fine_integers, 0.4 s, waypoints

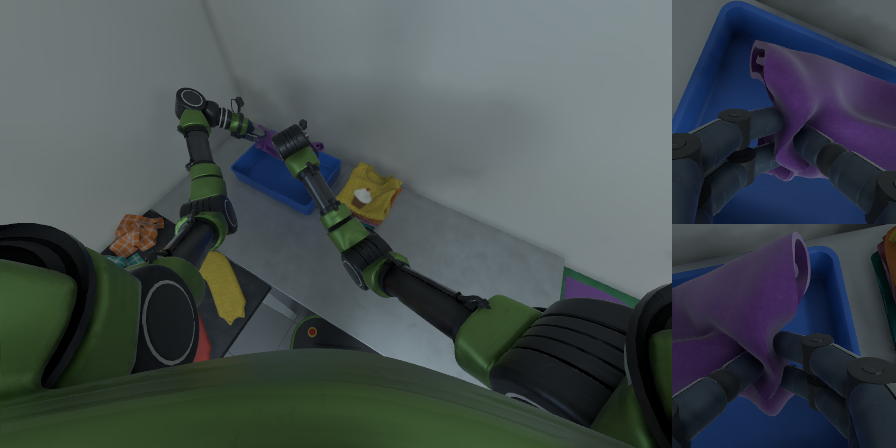R 672 164 181, 47 -25 -84, -50 -87 -2, 6, tips 0 -21 144, 12 2 147, -12 3 146. L 752 351 180, 49 -22 -84, -19 -97 14, 4, tips 0 14 145, 12 -9 145, -12 -5 145. Base. Head 5 62. Camera 100 9 784, 46 4 -89, 9 -100 0
67194,16439,18104,28042,-7602,8250,605,0,-2089,14447,1151,160,14653,-1152,291,14592,75155,35088,17959,28398,-2191,7783,392,0,1394,14469,1151,-882,14526,-1151,-533,14507,0,0,0,888,10828

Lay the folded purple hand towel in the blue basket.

68619,17174,16657,28028,-7687,8207,143,0,-200,13716,1151,-1231,13892,-1151,-1048,13895,77391,35650,16599,28616,-2377,7850,0,0,-474,13594,1151,298,14049,-1151,670,13984,-36,-33,0,893,10829
